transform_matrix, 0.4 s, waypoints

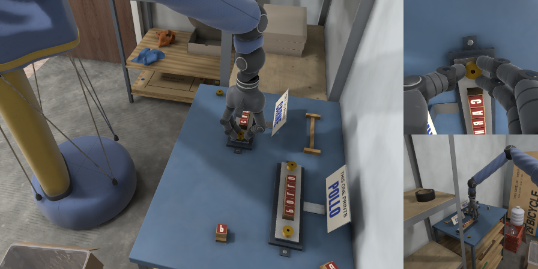R 486 -754 48, 0 1 -100, -63 78 0, 13, tips 0 -18 175, 15 17 177, -15 17 177. Base. Camera 35 -1345 761, 33 63 -70, 88 -47 -1
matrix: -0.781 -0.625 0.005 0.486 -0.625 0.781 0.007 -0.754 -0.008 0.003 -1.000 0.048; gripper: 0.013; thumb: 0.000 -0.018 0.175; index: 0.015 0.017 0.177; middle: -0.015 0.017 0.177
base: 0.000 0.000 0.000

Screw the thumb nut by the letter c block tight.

matrix: -0.992 0.127 0.000 0.483 0.127 0.992 0.004 -0.754 0.001 0.004 -1.000 0.046; gripper: 0.000; thumb: 0.000 0.008 0.161; index: 0.015 -0.003 0.169; middle: -0.015 -0.004 0.168
